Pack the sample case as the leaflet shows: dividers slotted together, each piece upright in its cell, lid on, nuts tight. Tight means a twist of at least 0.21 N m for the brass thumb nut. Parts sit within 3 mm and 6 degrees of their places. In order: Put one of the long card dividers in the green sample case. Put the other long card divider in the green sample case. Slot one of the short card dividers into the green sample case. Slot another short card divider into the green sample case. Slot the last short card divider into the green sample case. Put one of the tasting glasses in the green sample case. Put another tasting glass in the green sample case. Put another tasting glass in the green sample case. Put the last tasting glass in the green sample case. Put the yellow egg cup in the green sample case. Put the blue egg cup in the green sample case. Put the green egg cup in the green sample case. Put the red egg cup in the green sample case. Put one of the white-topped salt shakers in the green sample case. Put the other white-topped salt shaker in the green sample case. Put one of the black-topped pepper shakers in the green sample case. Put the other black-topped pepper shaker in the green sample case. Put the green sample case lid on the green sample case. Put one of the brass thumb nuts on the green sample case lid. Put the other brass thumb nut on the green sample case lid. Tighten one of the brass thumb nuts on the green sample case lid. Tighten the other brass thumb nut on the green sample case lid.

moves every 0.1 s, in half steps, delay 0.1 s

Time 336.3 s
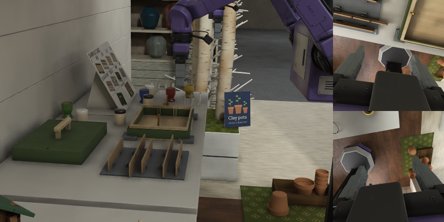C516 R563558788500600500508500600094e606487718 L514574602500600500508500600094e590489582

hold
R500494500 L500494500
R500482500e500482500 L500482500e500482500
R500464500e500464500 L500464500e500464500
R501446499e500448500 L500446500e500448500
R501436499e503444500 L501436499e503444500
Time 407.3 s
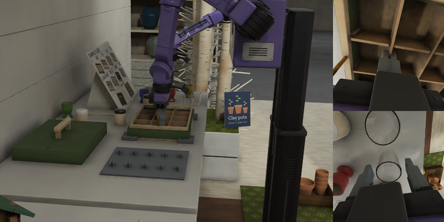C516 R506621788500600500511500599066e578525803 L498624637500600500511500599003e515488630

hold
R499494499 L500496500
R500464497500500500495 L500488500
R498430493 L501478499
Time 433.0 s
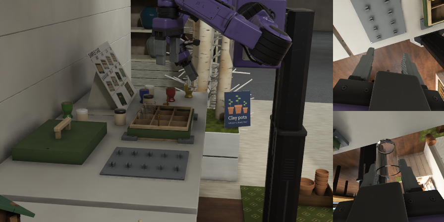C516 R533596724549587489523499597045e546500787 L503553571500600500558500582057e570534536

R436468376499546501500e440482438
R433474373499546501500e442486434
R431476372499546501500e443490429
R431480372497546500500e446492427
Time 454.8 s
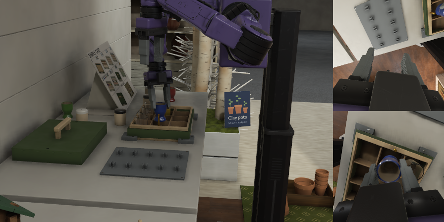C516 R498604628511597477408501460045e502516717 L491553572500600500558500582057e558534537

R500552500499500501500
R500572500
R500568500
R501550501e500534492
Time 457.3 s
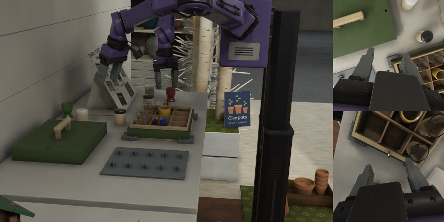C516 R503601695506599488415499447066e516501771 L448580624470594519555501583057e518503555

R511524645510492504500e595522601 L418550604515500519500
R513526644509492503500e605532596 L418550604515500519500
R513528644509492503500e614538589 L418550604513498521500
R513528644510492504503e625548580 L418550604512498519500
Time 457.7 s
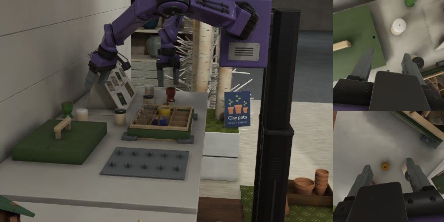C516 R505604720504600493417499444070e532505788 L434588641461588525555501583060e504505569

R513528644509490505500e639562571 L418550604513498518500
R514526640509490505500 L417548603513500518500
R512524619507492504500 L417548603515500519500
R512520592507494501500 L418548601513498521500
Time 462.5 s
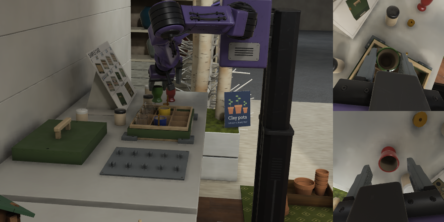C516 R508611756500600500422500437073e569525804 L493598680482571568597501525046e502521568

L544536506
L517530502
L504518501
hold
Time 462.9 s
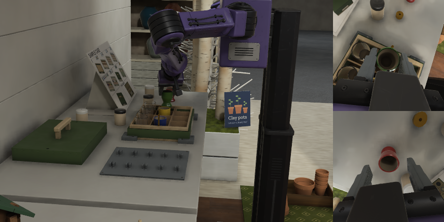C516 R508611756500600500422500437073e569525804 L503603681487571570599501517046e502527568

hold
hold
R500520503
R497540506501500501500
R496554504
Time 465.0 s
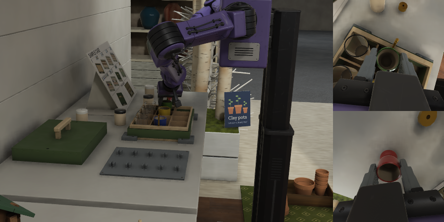C516 R508620757500600500422500438046e561520803 L502614682488570570599500517046e502537569

R499442480500496500500 L499498499
R496426449500490500500e490478496 L497468494499500499500
R493428414501482499500e434444482 L491434486496498499500
R491436387501476499500e390418462 L472414463490490496500
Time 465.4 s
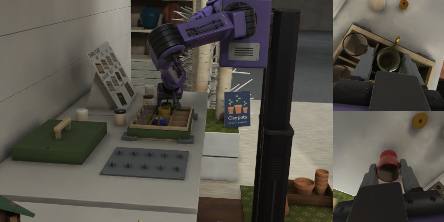C516 R507613753499600500423499436046e563520803 L502615682488570570599500517057e502536569

R491442373500472500500e378416445 L452408441483484495500
R489442369499472499500e382422433 L438410420479478494500
R492442369499472499500e389430422 L437410413476476494500e547356473
R492442369497472500500e399438415 L439412407476474494500e564370470
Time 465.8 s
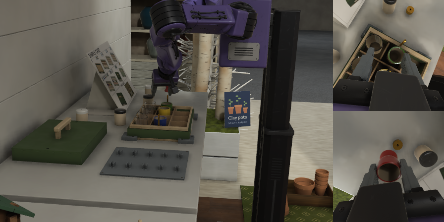C516 R505602734500600501433501425046e544506795 L496600673485576563597499524057e504516565

R492444369497472500500e408446408 L444412403474474492500e575390467
R491448364497472500500e415454401 L452414394476474491500
R490454362499472499500e421464395 L462418389476474488500
R489462360499472501500e426474389 L473422383477476486500
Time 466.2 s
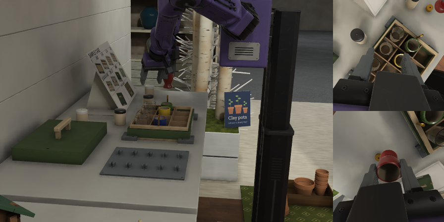C516 R504593712500600501447501415046e527495780 L486585657479585549592500539057e516497559

R490470359499472501500e432484383 L481424380477476486500
R489480357497472500500e437496380 L492428377477476486500e592528438
R490486356497472500500e443506377 L499432376477474486500e583564438
R489490355497472500500e451514377 L511440372477476484500e576602440
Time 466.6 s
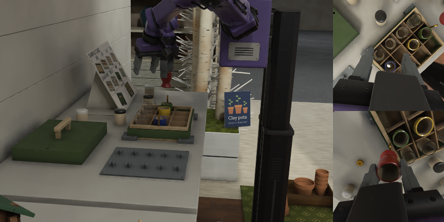C516 R502587688499600501461501408046e514491760 L482572636479591535585500552057e533497548

R489494355497472500500e460522377 L518446368478476482500e567628450
R487504356497472500500e467532378 L527454363478476482500
R489520363497470500500e473544381 L532460362480476484500
R491552384497476500500e477558390 L532466362480476484500e553594490
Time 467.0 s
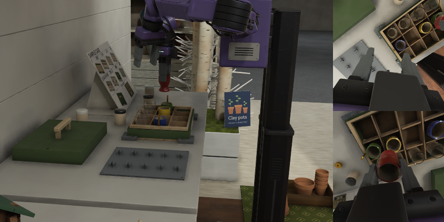C516 R500587664500600501477501403046e507495739 L484562615484596522577499564057e546518538

R492580410499484501500e482568406 L527470361478474482500e545566496
R494594445499492501500e485568434 L523474356478474479500
R496588472 L514474360481474479500
R497560492 L508478375482478481500
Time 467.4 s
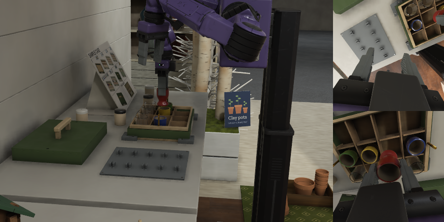C516 R499598647500600501488501401046e503505721 L489556591491599510567499574057e555533537

L504482399487482485500
L504488438490488490500
L502494469
R500500500
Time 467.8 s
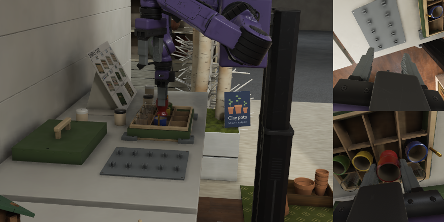C516 R499605646500600501489501401046e503509719 L490553574499600503559499581057e558534537

L500500497
hold
R500504500
R501526501
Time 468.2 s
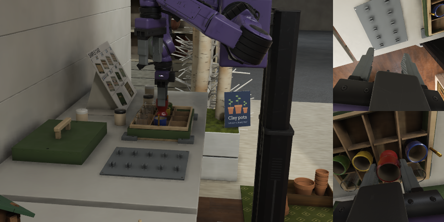C516 R499605646500600500489500401046e503510719 L490553572500600501557500582057e558534537

R501550501
R501566501
R500566500e496544493
R501550501e497534494
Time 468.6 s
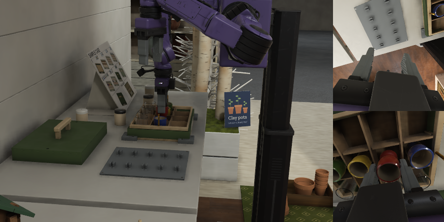C516 R499612646500600501489501401046e502513717 L490553572500600500557500582057e558534537

R499530501499500501511
hold
hold
hold
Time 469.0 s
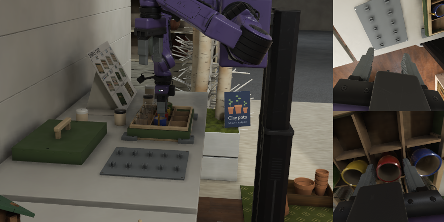C516 R499619646500600500489500401057e502518716 L490553572500600500557500582057e558534537

R501496501 L497502503500502500500
R499472507 L486512517501506501500
R495446517 L470524538506510503503
R480440550499504499500 L451540564509516505500
R467452584499506499503e497460585 L434550581512520508500
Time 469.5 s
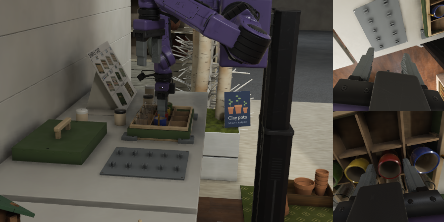C516 R499616646499600500489500401057e502515718 L489554573500600501559499581057e557533537

R455470614499508499500e499470609 L425558594513524510500
R451478627501508499504e505478617 L421560598514524511500
R450480634501508499500 L421562598514524511500
R450480634503508500500 L422562597516524512504
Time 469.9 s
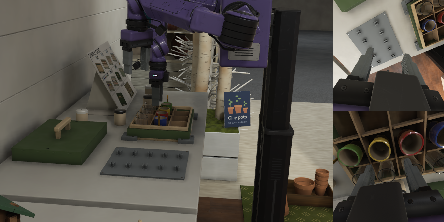C516 R492608663500600499485499401062e502509734 L477564588497600508569496572060e547522538

R451480633501508499500 L422562597516524512500
R450480634501508499503e536488611 L421560598516526512500
R451482636501508499500e541496611 L421560598517526511500
R456484637500508500500e548500606 L422560600517526511503
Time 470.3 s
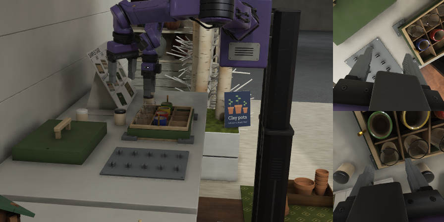C516 R484604685500600499480499402065e506505754 L464575605494598517579495561064e533508544

R466492641501508501500e554502600 L422562600517524511500
R477498641501508501503e559506595 L424562598516524512500
R488506640503510500500e565510592 L424562598516524512500
R500512640501510499500e570516589 L425560600517524511503
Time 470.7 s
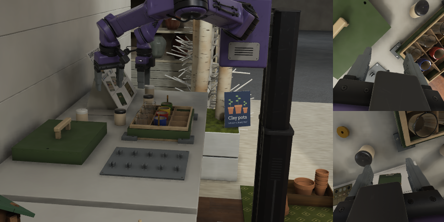C516 R478602706499600499476499403068e515505772 L452584619492596525587494550067e516506555

R508520643501510499500e576518583 L425560600517524511500
R514522643500508500503e583522578 L424560601517524511500
R517524640500508500500e585528573 L425562600516524512500
R517524640501508499500e587530565 L424560598514524511503
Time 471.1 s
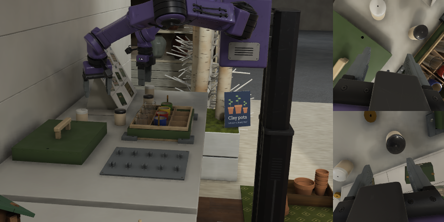C516 R478605733500600499470499405071e528508787 L437596638492593536594495534070e502513568

R517524640501508499500e585532556 L426560595514524511500
R517524637501508499503e581532546 L430556591516522509500
R515520616503508500500 L445546572513516507500
R511514590 L462532552510510507500
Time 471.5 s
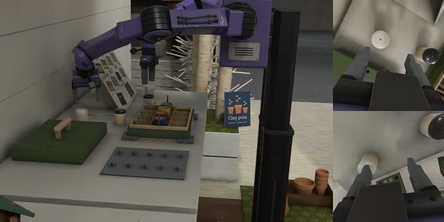C516 R481609757500600499466499406074e543514797 L425606654493589545598498520073e493526585

R507508554 L480518527
L492508512503502503500
R500500506500500500500 L497502503
R500500500
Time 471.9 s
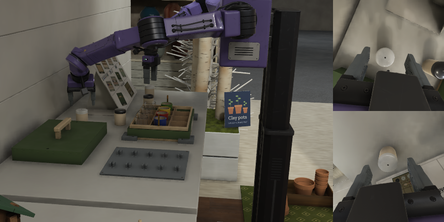C516 R482611769500600500464500407074e550517800 L420610661493587549599499515073e491533593

hold
L499502501
L497518503501500501500
L494536503
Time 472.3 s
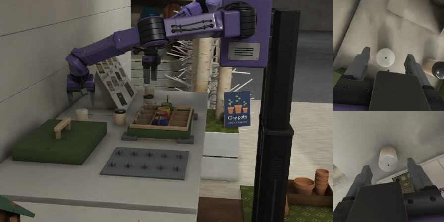C516 R482611769500600500464500407074e550517800 L420610661493587549599499515073e491533594

L494548503
L494546503
L499532501
hold
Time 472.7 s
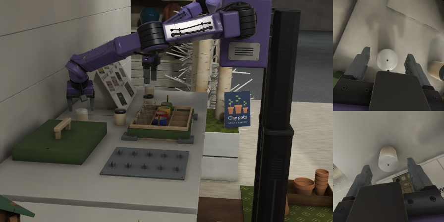C516 R482611769500600500464500407074e550517800 L419617661493587550599500515073e491538597

hold
L501500499500500503468
hold
hold
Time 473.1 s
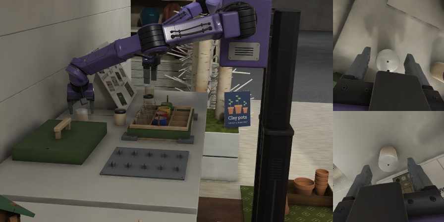C516 R482611769500600500464500407074e550517800 L419619661493587550599500515056e491539598

hold
L500496500
L504470501500500500494
L514444505500504500500
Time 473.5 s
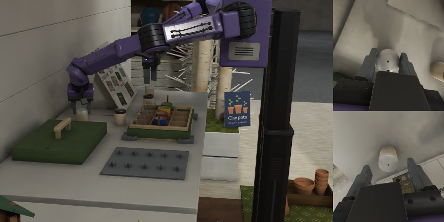C516 R482611769500600500464500407074e550517800 L419619661492586550599501515046e491539597

L544426514500516500500e502454455
L577428523499532499500
L603432534499542499500
L614436536501546499500
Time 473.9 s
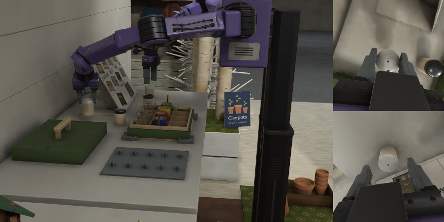C516 R482611769500600500464500407074e550517800 L427607664497587550600501504046e492531591

L618442535501548499500
L620446531501548499500
L621452518499548499500e513476466
L622460505499546499500e516478463
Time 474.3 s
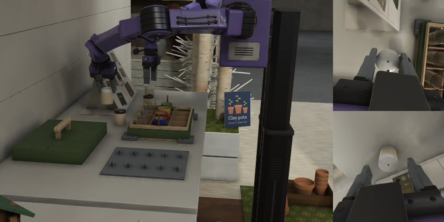C516 R482611769500600500464500407074e550517800 L446597670510587549597501477046e494524584

L623470489500548497500e519484460
L624478477500548497500e521484457
L626488463500548497500e528492447
L627494453499548499500e532494443
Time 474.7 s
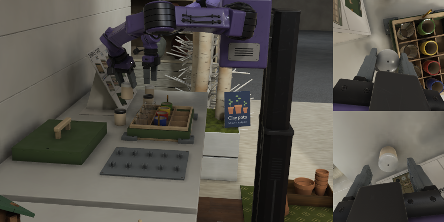C516 R482611769500600500464500407074e550517800 L467592668523587544588501452046e497520577

L627498447499548499500e534500444
L626500443499548499500
L626502443500548497500
L627502441500548497500
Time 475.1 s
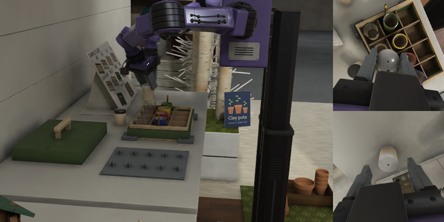C516 R482611769500600500464500407074e550517800 L486592660532587537574501433046e502520567

L626504443500548497500
L620506443499546499500e534504461
L602520450499540499500e527516468
L581536461499532499500
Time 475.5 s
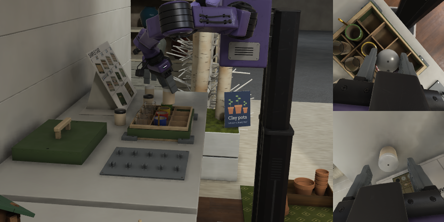C516 R482611769500600500464500407074e550517800 L509593649542587525550501414046e509519559

L552556475
L527564487500510500500
L510548495
hold
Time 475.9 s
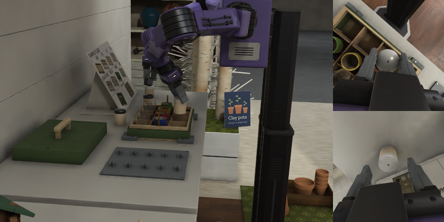C516 R482611769500600500464500407074e550517800 L518602645545587520540500408046e510524557

L501506499500500500500
hold
hold
L497526500
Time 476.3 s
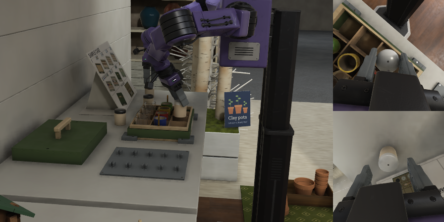C516 R482611769500600500464500407074e550517800 L518604645545587520540500408046e510525558

R499502501 L497550500
R496520504 L497568500
R492538506 L499566499
R495550506 L499548499e496528507
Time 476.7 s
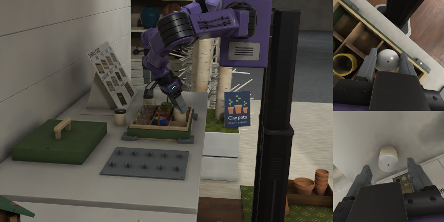C516 R482612769500600500464500407074e549517800 L518610645546587520540500408046e509528559

R497548503 L499528499
R500532500501502501500 L499512499
R500516500
hold
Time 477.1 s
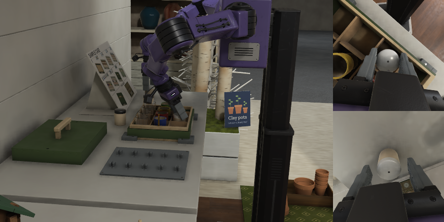C516 R481620770500600500463500407074e545518799 L517617645546587520540500408046e508531560

R500500500500500500467 L503502500500500500511
R500500500
hold
hold
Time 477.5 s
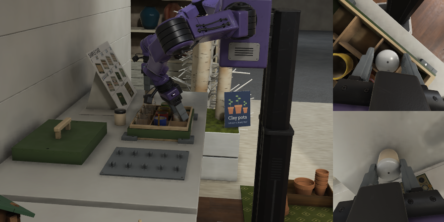C516 R481620770500600500463500407046e545518798 L518617645546587520540500408057e508531560

R500494500 L499494501
R501468499500500500494 L494470503
R504438490 L485444505500498500503
R512414467 L455432513500494500500
R521408440 L426438523500490500503
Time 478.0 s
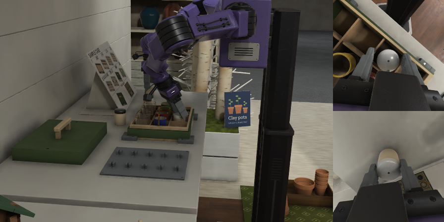C516 R481616770499600500463500407046e547517799 L517613645546587520540500408060e508529560

R530422410e508478500 L399448531500486500500e474480530
R534440392e490478493 L384458536501486499503e469486539
R538456382 L375470539501484499500e465494546
R540460379 L371482540500484500503e461498556
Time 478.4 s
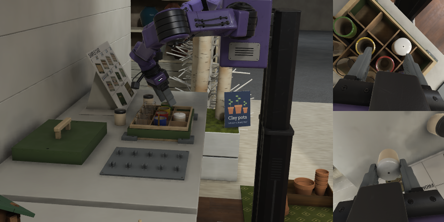C516 R486603757499600501463500407046e549513800 L502603650544587523547500411066e505525564

R542460377 L371500540500484500500e459508563
R542462377 L374514540500484500503e460516572
R540464379 L375530539501484501500e464524573
R540466376 L381538536500484503500e465530580
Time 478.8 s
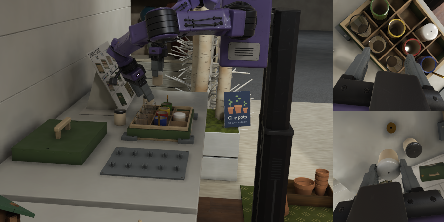C516 R491597739499600501463501407046e542507795 L483601656543586527553500415072e498525575

R542474374 L396540531500484503500e474536571
R543480373 L419534525500488503500
R545490371 L451522514
R545494371
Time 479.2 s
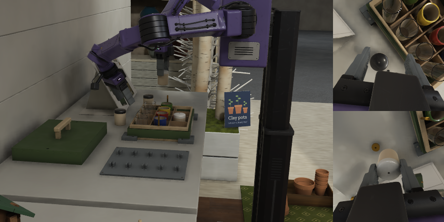C516 R499591716500600501463501407046e529498784 L462608662540586531561499421072e493531587

R543502370e425478390 L494504500
R543506370e430490385 L499502499
R543510370
R542510372
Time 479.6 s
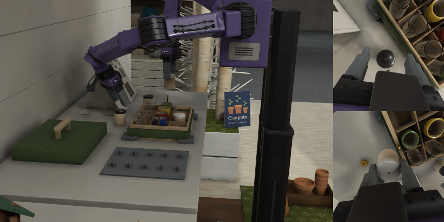C516 R505591697500600501463501407046e516493765 L459609663539586531562500422072e492532590

R543512373
R542514374e465510374
R538528390
R530544413
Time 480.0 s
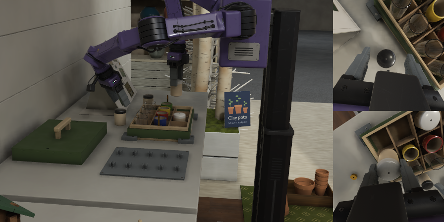C516 R512593675500600501463501407046e508493743 L458609663539587531562500422072e492532590

R517560444
R509566470
R504550487
hold
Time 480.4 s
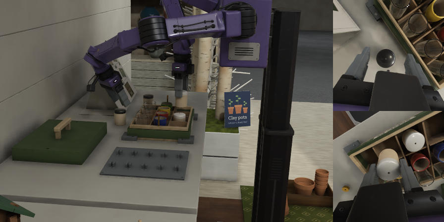C516 R517602661500600501463501407046e505498728 L459609663539587531562500422072e492532590

hold
hold
hold
R501526501e493524496
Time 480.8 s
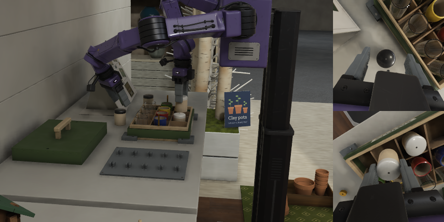C516 R518605661500600500463500407046e504500726 L459609663539587531562500422072e492532590

R500552503 L500504500
R502570504500498500500 L500522503
R500566503 L500540503499498499500
R501548501 L500552503
